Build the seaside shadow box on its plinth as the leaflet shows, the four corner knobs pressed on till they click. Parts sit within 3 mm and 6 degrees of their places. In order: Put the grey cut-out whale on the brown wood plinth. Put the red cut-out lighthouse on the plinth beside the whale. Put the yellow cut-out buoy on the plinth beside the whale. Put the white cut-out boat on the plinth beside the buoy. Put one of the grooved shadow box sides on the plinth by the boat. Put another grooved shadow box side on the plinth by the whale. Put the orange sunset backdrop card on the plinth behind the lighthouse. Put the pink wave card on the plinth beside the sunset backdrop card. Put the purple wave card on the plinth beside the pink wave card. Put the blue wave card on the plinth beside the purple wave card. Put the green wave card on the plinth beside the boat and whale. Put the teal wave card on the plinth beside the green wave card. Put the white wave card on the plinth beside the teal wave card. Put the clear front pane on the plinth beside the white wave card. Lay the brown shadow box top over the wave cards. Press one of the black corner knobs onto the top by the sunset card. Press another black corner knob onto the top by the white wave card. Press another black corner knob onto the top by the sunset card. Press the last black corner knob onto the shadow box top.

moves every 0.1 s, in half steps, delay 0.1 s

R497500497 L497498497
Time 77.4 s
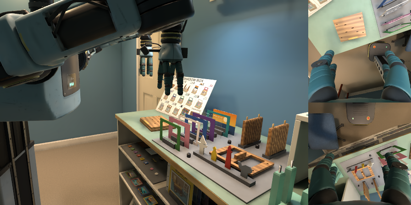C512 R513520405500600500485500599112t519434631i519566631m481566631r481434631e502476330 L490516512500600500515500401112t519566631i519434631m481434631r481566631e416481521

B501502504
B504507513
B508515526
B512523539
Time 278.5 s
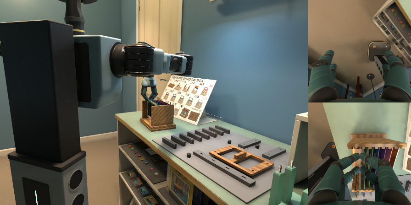C512 R493557536500600500592500539000t519494631i519508631m481508631r481493631e531504470 L360516545501600500594500466112t519566631i519434631m481434631r481566631e318482484

Rt500492500i500507500m500507500r500493500
Rt500492500
Rt500495500i500504500m500503500
Rm500501500
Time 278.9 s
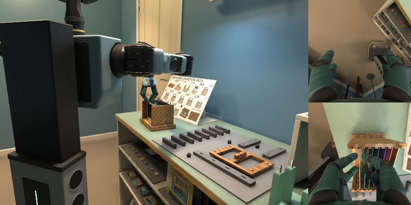C512 R493557536500600500592500539011t519487631i519514631m481514631r481488631e531504470 L360516545501600500594500466112t519566631i519434631m481434631r481566631e318482484

hold
hold
R503496497
R507494494
R518488489502498500500
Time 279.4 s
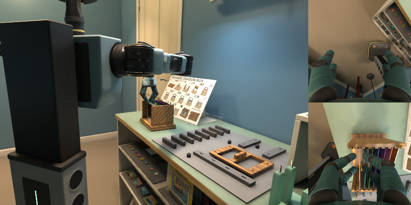C512 R494557536500600500592500539014t519485631i519515631m481515631r481486631e531504469 L360516545501600500594500466112t519566631i519434631m481434631r481566631e318482484

R533482482
R556476470500496500500e537482468
R576472458498496500500
R597474449498494500500
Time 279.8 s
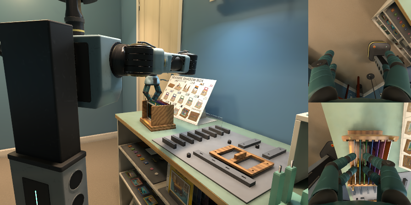C512 R502553532501600500591499540014t519485631i519515631m481515631r481486631e537502464 L360516545501600500594499466112t519566631i519434631m481434631r481566631e318482484

R608476444500494500500
R617484440500494500500
R621490439498492500500
R620500437498492500500
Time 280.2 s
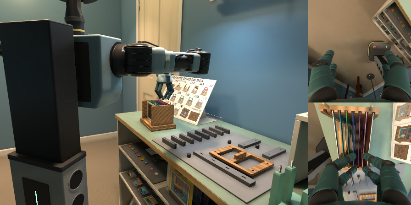C512 R521550523500600501590499544014t519485631i519515631m481515631r481486631e548501451 L360516545501600500594499466112t519566631i519434631m481434631r481566631e318482484

R620506437498492500500
R618516438498494500500e533500424
R619520440498494500500e527498425
R619524440500494498500
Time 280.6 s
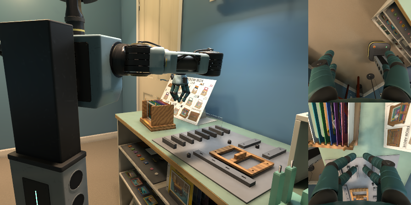C512 R539552514500600500588500547014t519485631i519515631m481515631r481486631e553502440 L360516545501600500594499466112t519566631i519434631m481434631r481566631e318482484

R617526440500494498500
R610526444500494498500
R599524449500494500500
R580520457500494500500
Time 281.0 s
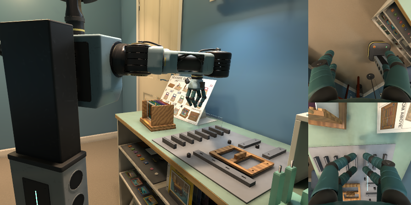C512 R558556504500600500586500551014t519485631i519515631m481515631r481486631e556502429 L360516545501600500594500466112t519566631i519434631m481434631r481566631e318481484

R560514469
R536508481
R519504487
R507500494
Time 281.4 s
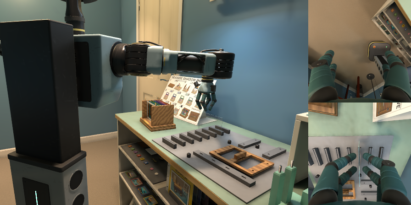C512 R569559499499600500585500553014t519485631i519515631m481515631r481486631e557503423 L360516545500600500594500466112t519566631i519434631m481434631r481566631e318481484

hold
hold
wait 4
R496498499
hold
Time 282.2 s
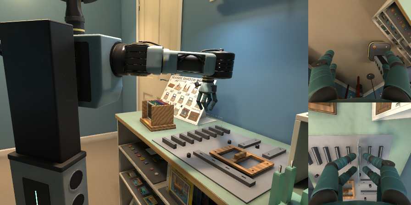C512 R569559499500600500585500553014t519485631i519515631m481515631r481486631e557503423 L360516545500600500594500466112t519566631i519434631m481434631r481566631e318481484

hold
hold
R498504499
R496512499
R491524498
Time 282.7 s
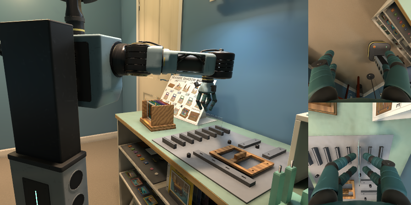C512 R568559499500600500585500553014t519485631i519515631m481515631r481486631e557503423 L360516545500600500594500466112t519566631i519434631m481434631r481566631e318481484

R491530498498498500500
R494528500
R498522499
hold
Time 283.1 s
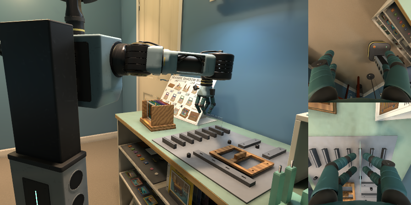C512 R567564499500600499585501553014t519485631i519515631m481515631r481486631e557504424 L360516545500600500594500466112t519566631i519434631m481434631r481566631e318481484

hold
hold
hold
Rt500505500i500495500m500496500r500504500
hold
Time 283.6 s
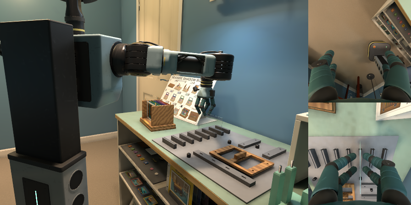C512 R567565499500600499585501553012t519486631i519514631m481514631r481486631e557504424 L360516545500600500594500466112t519566631i519434631m481434631r481566631e318481484

Rt500505500i500495500m500496500r500504500
Rt500505500i500495500m500496500r500504500
Rt500505500i500495500m500496500r500504500
Rt500505500i500495500m500496500r500504500
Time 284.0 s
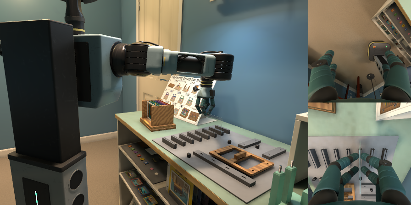C512 R567565499500600499585501553001t519492631i519509631m481510631r481490631e557504424 L360516545500600500594500466112t519566631i519434631m481434631r481566631e318481484

Rt500500499i500499500m500496500r500504500
Rt500503499i500496498m500497499r500502499
Rt500507497i500489495m500492496r500508496
Rt500511495i500484492m500486493r500513493
Rt500511494i500483491m500485492r500515492
hold
R500496498t500510495r500514493
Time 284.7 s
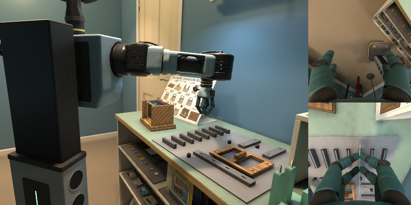C512 R567565499500600499585501553000t519494631i519507631m481507630r481494630e557504424 L360516545500600500594500466112t519566631i519434631m481434631r481566631e318481484

R498492499
R498480499
R496460499
R491438504
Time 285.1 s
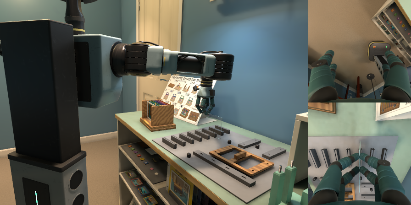C512 R567564499500600499585501553000t519494631i519507631m481507630r481494630e557504424 L360516545500600500594500466112t519566631i519434631m481434631r481566631e318481484

R483416513500502498500e499476515
R465406523e499472529
R446406538500504500500
R424416550500506500500
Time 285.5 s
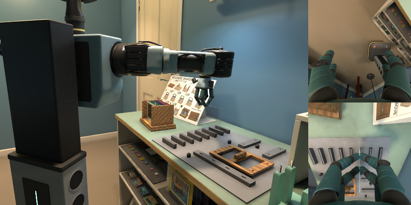C512 R564549502500600500585500553000t519494631i519507631m481507630r481494630e557499427 L360516545500600500594500466112t519566631i519434631m481434631r481566631e318481484

R408426560500506500500
R394432563500508500500
R388436563500508500500
R383438560502508500500e466474580
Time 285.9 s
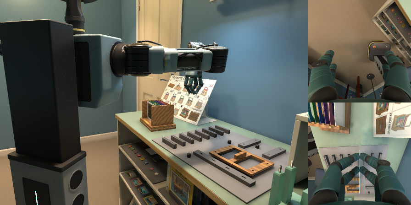C512 R550538511500600499587500550000t519494631i519507631m481507630r481494630e554497436 L360516545500600500594500466112t519566631i519434631m481434631r481566631e318481484

R382442556502506500500e460468580
R379446553502506500500
R376454549500508502500
R372464548500508502500
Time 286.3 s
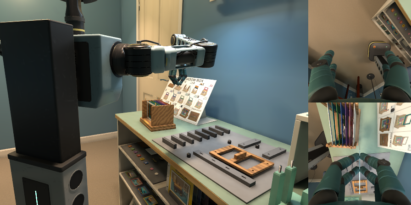C512 R527527523501600500589499545000t519494631i519507631m481507630r481494630e546491453 L360516545500600500594500466112t519566631i519434631m481434631r481566631e318481484

R368478543500508502500
R369490539502508500500
R378502532502508500500
R395510524e446496548
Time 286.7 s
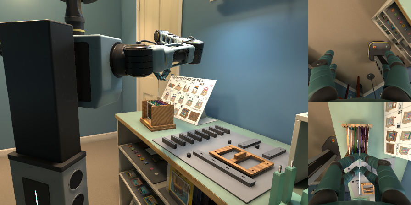C512 R505523531501600500591499541000t519494631i519507631m481507630r481494630e535489466 L360516545500600500594500466112t519566631i519434631m481434631r481566631e318481484

R419516516502504501500e459498535
R446516507
R472514503500502502500
R489508499
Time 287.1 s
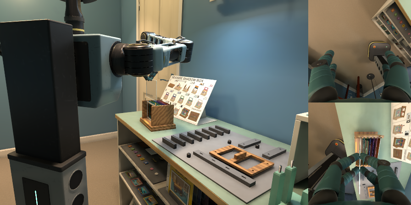C512 R491526534501600500592499538000t519494631i519507631m481507630r481494630e529489470 L360516545500600500594500466112t519566631i519434631m481434631r481566631e318481484

R498504499
hold
hold
hold
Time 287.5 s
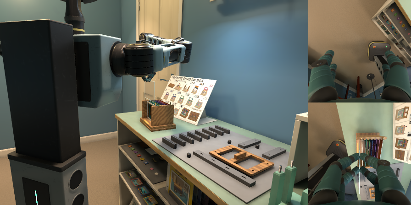C512 R490527534501600500592500538000t519494631i519507631m481507630r481494630e529490471 L360516545501600500594500466112t519566631i519434631m481434631r481566631e318481484

hold
hold
hold
R505500495
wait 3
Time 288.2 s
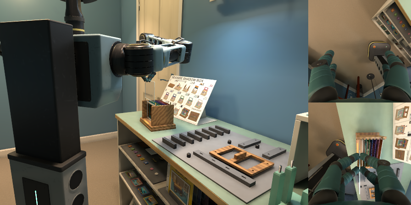C512 R491527534501600500592500538000t519494631i519507631m481507630r481494630e529490470 L360516545501600500594500466112t519566631i519434631m481434631r481566631e318481484

hold
R500502500
R499506502498500499500
R496516507493498498500
R495522512491498496500
R495524512491498496500
